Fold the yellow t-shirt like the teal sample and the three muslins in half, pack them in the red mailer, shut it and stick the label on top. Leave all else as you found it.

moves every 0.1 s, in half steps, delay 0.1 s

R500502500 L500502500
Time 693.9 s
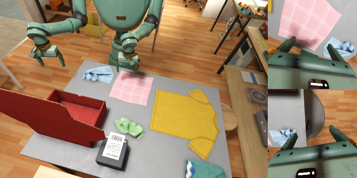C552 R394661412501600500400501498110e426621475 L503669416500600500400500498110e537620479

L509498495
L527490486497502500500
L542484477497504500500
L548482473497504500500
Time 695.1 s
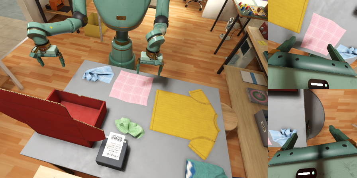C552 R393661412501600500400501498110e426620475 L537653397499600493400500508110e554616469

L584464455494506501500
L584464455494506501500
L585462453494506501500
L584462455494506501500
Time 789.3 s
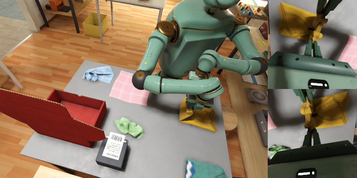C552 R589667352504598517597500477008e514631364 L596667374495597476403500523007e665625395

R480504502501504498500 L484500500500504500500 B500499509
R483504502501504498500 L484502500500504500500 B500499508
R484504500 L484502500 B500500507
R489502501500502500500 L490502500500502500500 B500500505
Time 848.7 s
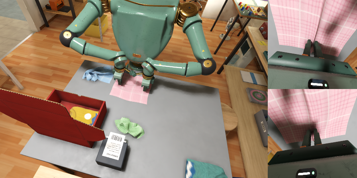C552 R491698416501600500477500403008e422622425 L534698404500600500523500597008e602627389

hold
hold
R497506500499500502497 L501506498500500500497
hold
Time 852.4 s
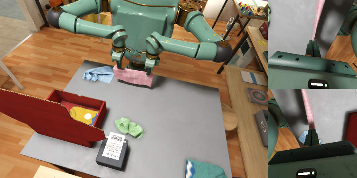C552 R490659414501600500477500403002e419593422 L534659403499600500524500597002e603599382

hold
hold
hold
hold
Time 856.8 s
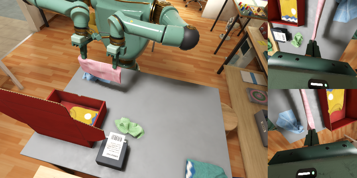C552 R445635403493598480467479408002e383578446 L487636388492598481534521592002e561585383

hold
hold
hold
hold
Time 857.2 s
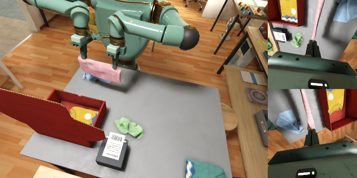C552 R445635403493598480467479408002e383578446 L487636388492598481534521592002e562585383

hold
hold
hold
hold
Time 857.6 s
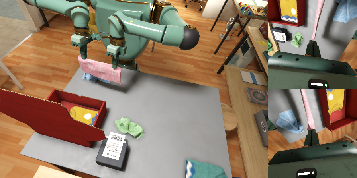C552 R445635403493598480467479408002e383578446 L487636388492598481534521592002e561585383

R479502475496498502500 L484500479494498501500
R459500449492496504500 L464500455490494502500
R448502437489494504500 L454500446487494503500
R448502437486494504500 L454500446487494503500
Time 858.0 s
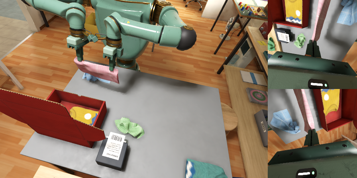C552 R438635395493597476470475408002e381581447 L480635381492597475531526592002e556586382

R450500438486494504500 L455498448486494504500
R450498438488494505500 L456498446486494504500
R448498437488496505500 L455500445486492504500
R448500437486496504500 L454500446486492504500
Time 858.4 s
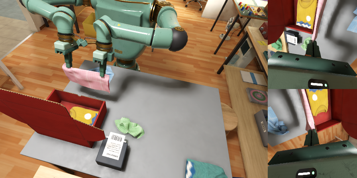C552 R428635381492594467475466409002e379586448 L471635369491594467525535590002e548587382

R448500437485494506500 L455498448486494504500
R450500438486494507500 L458498447487494503500
R463502438486498504500 L468500445487496503500
R473504442486500504500 L477504443486498504500
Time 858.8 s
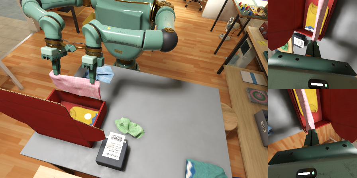C552 R419634369491591459479458412002e379590448 L462634359491591459521542588002e541588382

R480504442486500504500 L484504440486500504500
R480504442486500504500 L486504442486500504500
R479506444486500504500 L483504442487500503500
R479504444486502504500 L483504442487500503500
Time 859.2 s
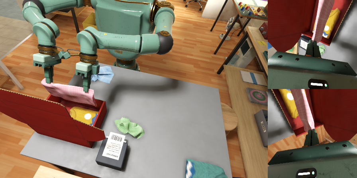C552 R415635355489586450480449416002e382595444 L458635345488586451520551584002e536593382

R480504442486502504500 L483504442486500504500
R480504442486500504500 L486502442485500503500
R480504442486500504500 L486504442486500501500
R479506447487500503500 L484504443487500503500
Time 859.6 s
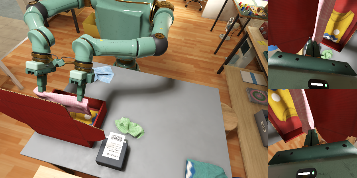C552 R411635343487581443481441421002e387598440 L454635333487581443519558579002e531596383

R484510456490502502500 L488510454490500502500
R488516467 L494518466493500502500
R490522474495502503500 L496522473
R492522475 L496522473496498502500
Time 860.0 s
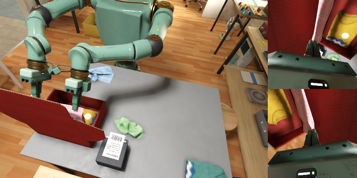C552 R409638335486578439482438424002e392600436 L452638324485578440519562576002e527598384

R490522474496500502500 L494520472494498501500
R492524475 L496522473
R493528484 L498528483497500500500
R496534492 L501534493
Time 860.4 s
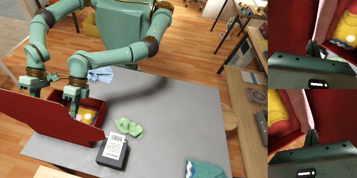C552 R407643330486577438482436425002e396603434 L450643319485577438518564575002e524601385

R497536497 L501536496
R497538497 L501538496
R497538497 L501538496
R497538497 L501538496
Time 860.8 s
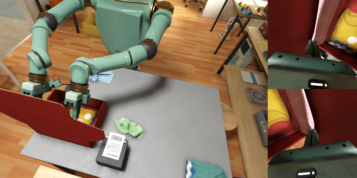C552 R407650329486577438482436425002e398607433 L450650318485577438518564575002e523605386

R497538497 L503536497
R496536499 L501534498
R497524500 L501524498
hold
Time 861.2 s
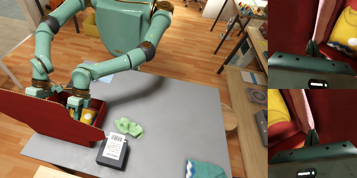C552 R407657328486577438482436425002e399610433 L450657318485577438518564575002e522608387

hold
hold
hold
hold
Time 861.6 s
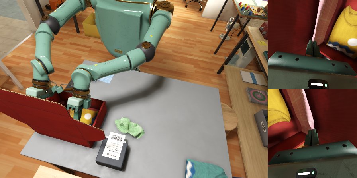C552 R407657328486577438482436425002e400610433 L450657318485577438518564575002e522608387

hold
hold
hold
hold
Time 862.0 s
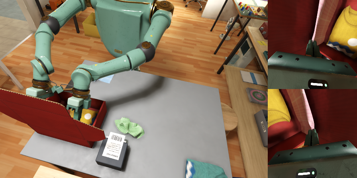C552 R407657328486577438482436425002e400610433 L450657318485577438518564575002e522608387

hold
hold
hold
hold
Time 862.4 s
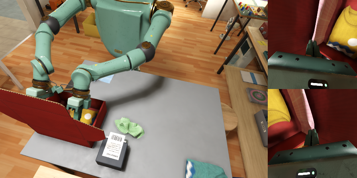C552 R407657328486577438482436425002e400610433 L450657318485577438518564575002e522608387

hold
R501516511 L505516512
R502530523 L508530522
R502530525499500502500 L507530524
R504524524 L506522521
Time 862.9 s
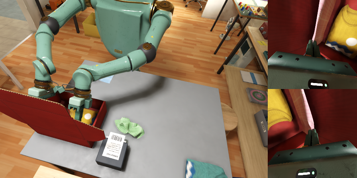C552 R408660331486577437482436425002e396612436 L451661321485577438518564574002e524611386

R502520523e480498512 L508518519
R502520523 L508520522
R502520523503502500500 L508522522503500500500
R502524525506502499500 L507522524505500497500
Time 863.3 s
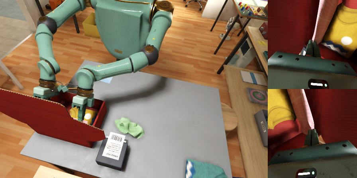C552 R409664336486577437482436425002e393613438 L452664326485577438518564575002e527613386

R502524525507500501500 L507522524507500498500
R502524525508500499500 L507522526507500498500
R504526527511500499500 L508524525511498496500
R506528528515500497500 L508526525514498496500
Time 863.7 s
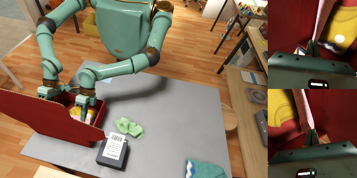C552 R410669341487580442481440422002e391615440 L453669331486580442519560578002e528615386

R503528528515500497500 L507528526517500496500
R504526527515502497500 L507526526517500496500e501496498
R504528527518502497500 L508526525518500497500e498494499
R504528527521500497500 L508526525519500495500e496498502
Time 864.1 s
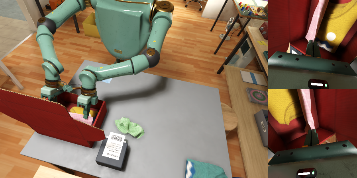C552 R411674346489586451480450416002e391616440 L454674336488587452520550584002e528616386

R506528528522500495500 L507526526521500494500
R504528529522500495500 L507528526521500494500
R504526527522500495500 L507526524522500495500
R502524523524500496500 L505522522522500495500
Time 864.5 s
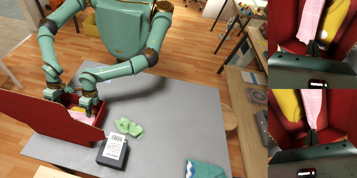C552 R413679352492593465479464409002e394617438 L456680342491593465522536591002e526617387

R503524521524500496500 L506520521524500493500
R505524522524500496500 L506522521524500493500
R505524525524500496500 L507524524524500493500
R504524527522500495500 L507524524521500494500
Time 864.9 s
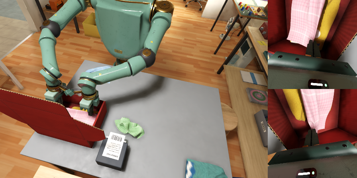C552 R414684357496598482478481404002e399618435 L457684346495598482523519596002e522619389

R502516517 L504516517513500497500
hold
R499502502502502501500
hold
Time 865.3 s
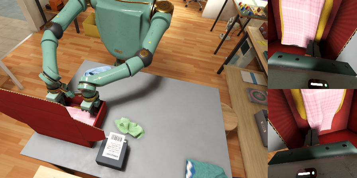C552 R414686359498599489477489403002e401618435 L458687349497599490523511597002e521620390

hold
hold
R499508507504500501500 L502504504504500498500
R501512514508500499500 L502506507510500498500
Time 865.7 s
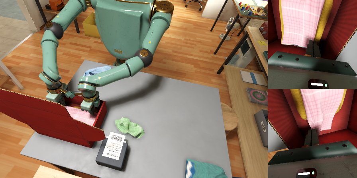C552 R414687359498599490477490403002e402619434 L458687349497599490523510597002e521620390

R503514518511500499500 L502506507511500496500
R504514517510500498500 L503506505509498495500
R502510510507500498500 L502504504
L502502501503500500500
